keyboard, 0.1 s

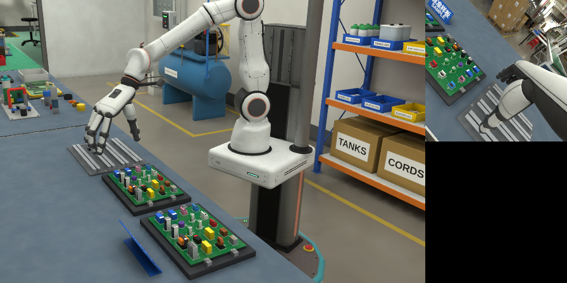R -305 516 1364, 1 100 0, -64 0 -77, 136, tips 21 -16 175, 30 148 177, 5 149 178, -18 150 172, -40 145 147. Base. Camera 605, 1 35 94, 100 -3 0

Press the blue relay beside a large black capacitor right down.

esc
